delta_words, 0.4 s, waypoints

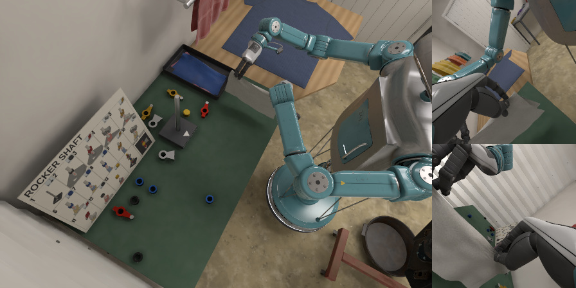R 186 822 702, -37 86 -36, -45 -51 -74, 0, tips 15 31 124, 21 45 124, 4 45 125. L 334 829 607, -5 98 19, -50 13 -85, 0, tips 17 -53 119, 20 -66 124, 5 -37 120. Base. Camera 1012, 10 90 43, 99 -11 0

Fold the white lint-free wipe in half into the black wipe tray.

R left 8 up 1 near 14 tipnear 7 ccw 1 tipleft 8t503531487i497482489m501491494 L left 4 down 1 near 8 tipaway 6 ccw 4t502486491i500515495m500501500 B500500500
